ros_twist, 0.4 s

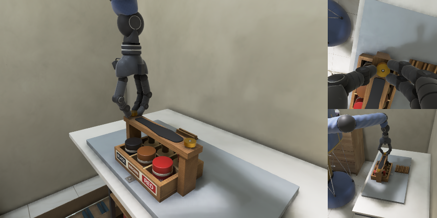R 723 -37 178, 0 0 -100, 97 23 0, 19, tips 0 -23 176, 15 19 178, -15 18 178. Base. Camera 445 -565 376, 58 75 -31, 80 -60 3

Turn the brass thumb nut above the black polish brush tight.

twist: {linear: {x: 0.004, y: -0.002, z: -0.002}, angular: {x: 0.00, y: 0.00, z: 0.02}}
gripper: {position: 0.024}
thumb: {thumb_x: 0.000, thumb_y: -0.030, thumb_z: 0.009}
index: {index_x: 0.000, index_y: 0.027, index_z: 0.006}
middle: {middle_x: 0.000, middle_y: 0.029, middle_z: 0.007}
cmd_vel: {linear: {x: 0.000, y: 0.000}, angular: {z: 0.000}}
